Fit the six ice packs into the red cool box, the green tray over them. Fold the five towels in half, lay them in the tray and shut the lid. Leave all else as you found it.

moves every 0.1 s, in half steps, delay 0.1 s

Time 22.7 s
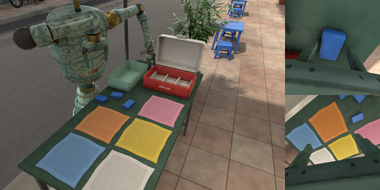C536 R442617486500600500570500572110e380571452 L529709652518598489551500586075e495587673

hold
hold
L500498500501500501493
hold
hold
L499500499499500499493
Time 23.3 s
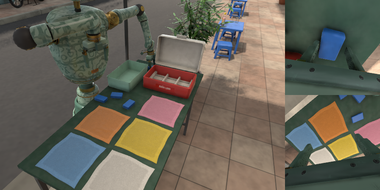C536 R442617486500600500570500572110e380571452 L529709652518598490551500586068e495588672

hold
L499498501500500500493
L499498501
L500500500500500500493
L500500500
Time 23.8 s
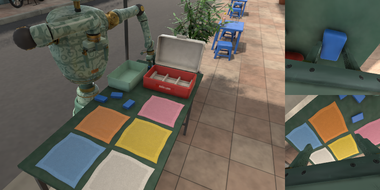C536 R442617486500600500570500572110e380571452 L529709652518598489551500586054e495588672

L500500500500500500493
hold
hold
L500500500500500500504
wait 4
L496480501
L493456501
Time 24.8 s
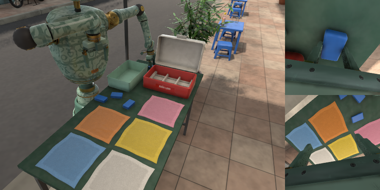C536 R442617486500600500570500572110e380571452 L529709652518598489551500586050e495588672

L489434503
L486422502
L486412502e459428509
L483410497e456430506
L476420481499498501500e458436502
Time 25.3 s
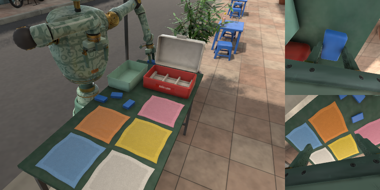C536 R442617486499600500570501572110e380571452 L527691653518598490551500586050e488573675

L470434460e465452500
L465460434500496500500e479482504
L463484420500494500500e493510510
L463496414500494500500e504530510
L464496413499494499500
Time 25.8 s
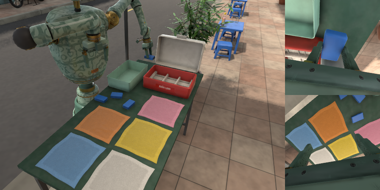C536 R442617486500600500570501572110e380571452 L519677640518598490548500588050e480564676

L468496411499494499500
L478496410499494501500
L505498412499496501500
L535498420
L563498435499498499500
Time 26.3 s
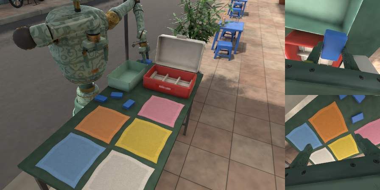C536 R442617486500600500570500572110e380571452 L513677617519598491544500590050e488576675

L578498448
L585498458
L586498463500500500500
L586498463
L587498461
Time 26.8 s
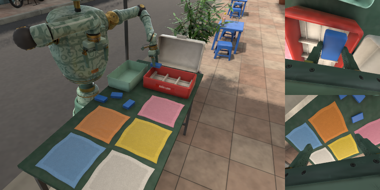C536 R442617486500600500570500572110e380571452 L533677603518598491543500590050e500590668

L586498463
L586498463
L587498461
L589500463e534540440
L587504464
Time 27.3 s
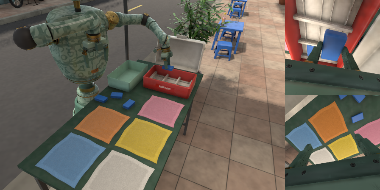C536 R442617486500600500570500572110e380571452 L556677592518598491544501590050e509604657

L589506466
L586512468
L583518468
L571528474
L557536482
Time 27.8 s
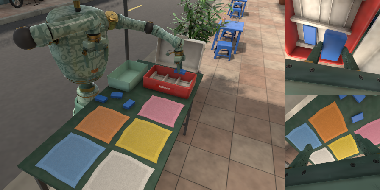C536 R442617486500600500570501572110e380571452 L579680583518598491544501590050e517614637

L534544492
L514548500
L504544504
L500534503
L500518503
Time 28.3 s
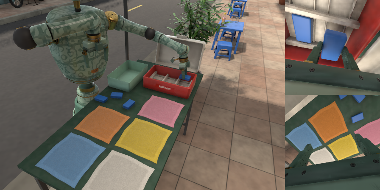C536 R442617486500600500570501572110e380571452 L587691580519598491544500590050e518620624

hold
hold
L499498501
L499500501
L499512501
L500524503
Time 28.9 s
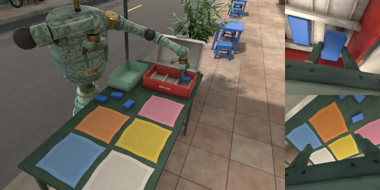C536 R442617486500600500570500572110e380571452 L587694581519598491543500590050e518621623

L501528501
L500526500
L499524501
L499522501
L500518500
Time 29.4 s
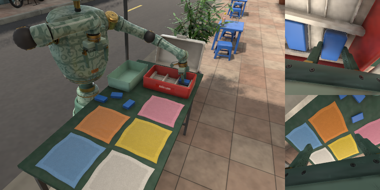C536 R442617486500600500570500572110e380571452 L588701581519598491543500590050e517625619

L500512500
L500506500
hold
hold
hold
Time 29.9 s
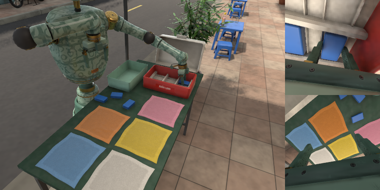C536 R442617486500600500570500572110e380571452 L588704581519598491543500590050e516626617

L499500501500500500513
hold
hold
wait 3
L499478499
L499456499
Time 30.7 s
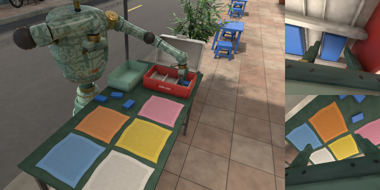C536 R442617486500600500570500572110e380571452 L587705581519598491543500590063e516626617

L497436500
L496424498
L489416497
L476418489499504501500e506460544
L451438480499512501500
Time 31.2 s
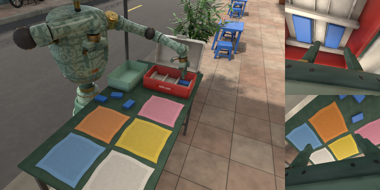C536 R442617486499600500570500572110e380571452 L586688580519598491543500590063e518619626

L429458474501518501500
L417472468501520501500
L413478464500522503500
L413484461499526501500
L413488458500528500500
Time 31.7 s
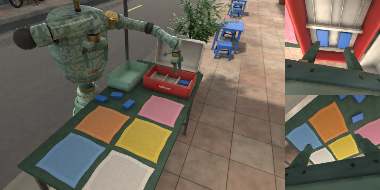C536 R442617486500600500570500572110e380571452 L569676573518598488556500583063e517613638

L418494454501532501500
L421498451500534503500
L425500453500534503500
L428502453500534500500
L428502453500534500500
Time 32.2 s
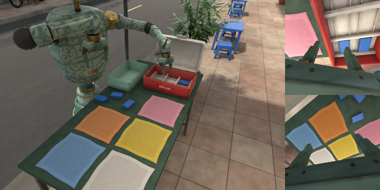C536 R442617486499600500570501572110e380571452 L548674561514598484577500563063e516614638

L429502454501534501500
L432502454500534503500
L432502454499534501500
L432502454500532500500
L432500454500532500500
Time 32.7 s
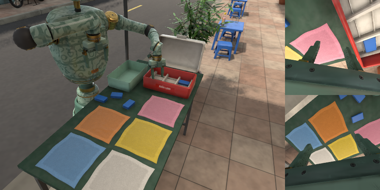C536 R442617486499600500570501572110e380571452 L529675549507598480593500536063e517618632

L432500454500534500500
L430502456500534500500
L430502456500532500500
L432500454500532500500
L430502456500534500500
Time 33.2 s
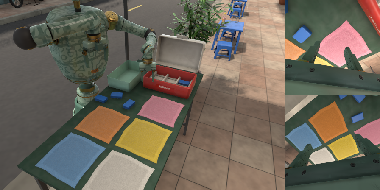C536 R442617486499600500570501572110e380571452 L511676537502598479600500506063e518622620

L430502456500534500500
L430500456499534501500
L432502457499534501500
L435506457500532500500
L437512460500532500500
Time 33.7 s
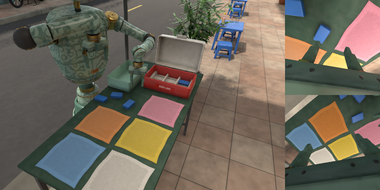C536 R442617486500600500570501572110e380571452 L492676525495598480597500475063e516626605

L450524468500528500500
L462540478500524500500
L479548490500520500500
L492548497500516500500
L497542500500510500500
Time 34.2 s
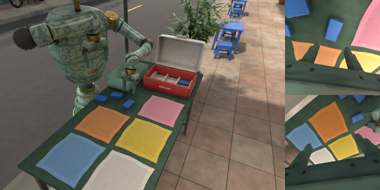C536 R442617486500600500570501572110e380571452 L481684517490598482588500452063e511633595

L499532501499506501500
L500518500
L500506500500502500500
hold
hold
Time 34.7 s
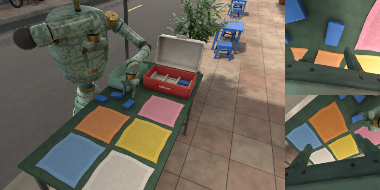C536 R442617486500600500570500572110e380571452 L480692517489598482584500446063e509636596

L500516500500500500511
L500534500
L500546500
L500548500
L500544500
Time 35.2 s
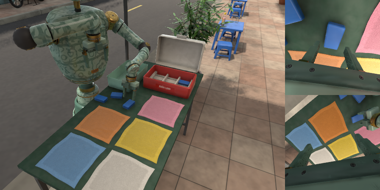C536 R442617486500600500570500572110e380571452 L480698517489598483584500446063e507639596

L501540501
L500534500
L500528500
L500514500
hold
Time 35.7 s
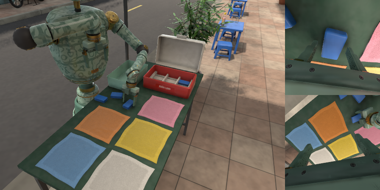C536 R442617486500600500570500572110e380571452 L481708517489598483584500446074e504643596

hold
L501500501
L501500501500500500493
hold
L500498500500500500493
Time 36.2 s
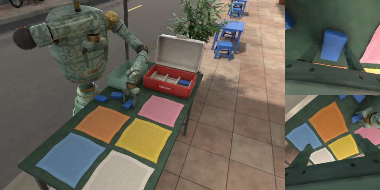C536 R442617486500600500570500572110e380571452 L481709517489598483584500446067e503643596

hold
L499498501500500500493
L499500501
L500500500500500500493
hold
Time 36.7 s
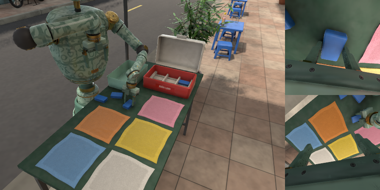C536 R442617486500600500570500572110e380571452 L481709517488598483584500446050e503643596

L500500500499500499493
hold
hold
L499500501500500500504
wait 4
L500478500500496500500
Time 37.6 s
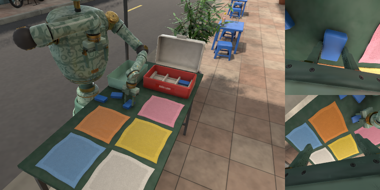C536 R442617486500600500570500572110e380571452 L481709517489598482584500446050e503643596

L503454500500492500500
L504432502500490500500
L506420503500490500500
L508410503500488500500
L510406505500486500500
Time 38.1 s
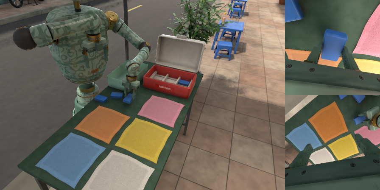C536 R442617486500600500570500572110e380571452 L482694517491598481588499453050e508638597

L522418515500478500500
L538436525500472500500
L549462534501468501500
L554484540501466501500
L557494540500466500500
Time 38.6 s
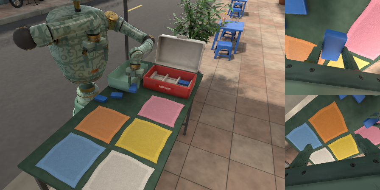C536 R442617486500600500570500572110e380571452 L491677523495598480597500475050e515628602

L557496540499466499500
L557496543500466500500
L557498543500464500500
L558496541500464500500
L558496541500466500500
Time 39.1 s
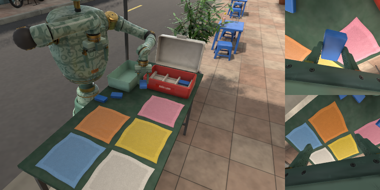C536 R442617486500600500570500572110e380571452 L506677534502598479600500508050e518624616

L557496543500466500500
L557498543500466500500
L557496543500466500500
L557496543500466500500
L557496543501466499500
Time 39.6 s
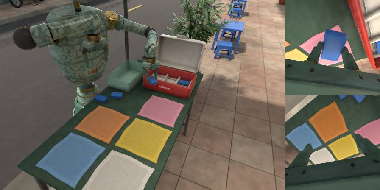C536 R442617486500600500570500572110e380571452 L522676545507598481592501538050e518619627

L557496543500466497500
L557496543499466499500
L557496545500466500500
L558498550500466500500
L559498554500466500500
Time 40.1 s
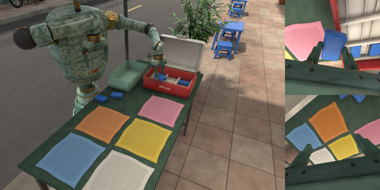C536 R442617486500600500570500572110e380571452 L537676557514598484576500565050e517615636

L561500564500466500500
L560502572500468500500
L557506578500474500500
L553508579501478499500
L549508581500480497500
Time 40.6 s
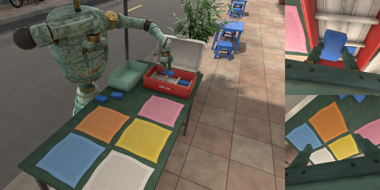C536 R442617486500600500570500572110e380571452 L553677575517598489555500584050e514611645

L545512579499482499500
L536528567500486500500
L526544547500492500500
L515552524501496499500
L504552507
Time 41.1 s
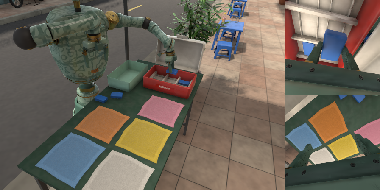C536 R442617486500600500570500572110e380571452 L563685592519598491543500590050e511608652

L499544501
L499534501
L497522500
hold
L503504500
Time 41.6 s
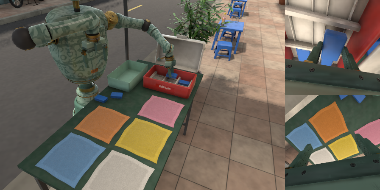C536 R441617486500600500570500572110e380571452 L563693592520598491543499590050e511613650

hold
hold
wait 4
L503514500
L506528500499500501500
L504536499
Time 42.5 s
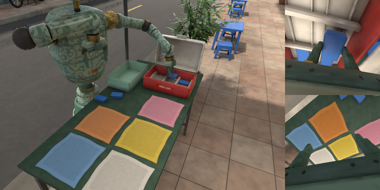C536 R441617486500600500570500572110e380571452 L563694592520598491543499590050e511613650

L503532500
L501526501
L501522501
L500518500
L501516501
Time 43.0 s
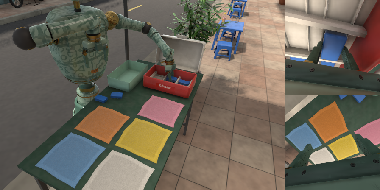C536 R442617486500600500570500572110e380571452 L564703592519598491543500590050e511617647

hold
L500506503
hold
hold
L500506503503500500513
hold
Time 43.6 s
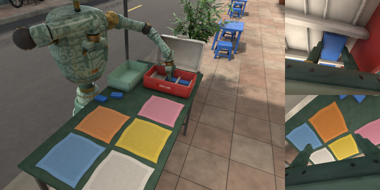C536 R442617486500600500570500572110e380571452 L564704592519598490543501590050e511618647

L501504501500500500500
L501500501
hold
hold
L500478500
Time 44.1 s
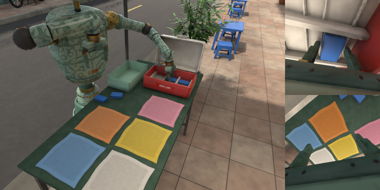C536 R442617486500600500570500572110e380571452 L564705592519598491543500590063e511618646

L496454498
L493432496
L486422488
L479414481
L470414474500502500500
